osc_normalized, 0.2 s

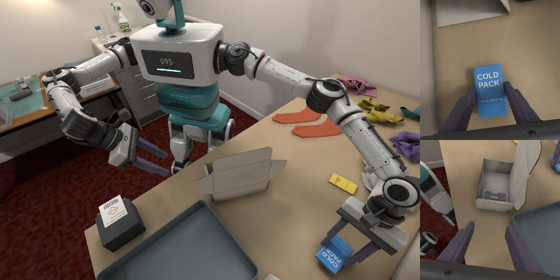R 429 90 194, -31 50 -81, 85 53 0, 62. L 469 647 37, 31 -21 -93, -56 -83 0, 58. Base. Camera 716 402 676, -64 -30 -71, -35 93 -8

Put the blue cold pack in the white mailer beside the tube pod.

[0.000, 0.000, 0.000, 0.000, 0.000, 0.000, 0.02, 0.070, -0.208, 0.180, 0.001, 0.000, 0.127, 0.13, 0.000, 0.000, 0.000]
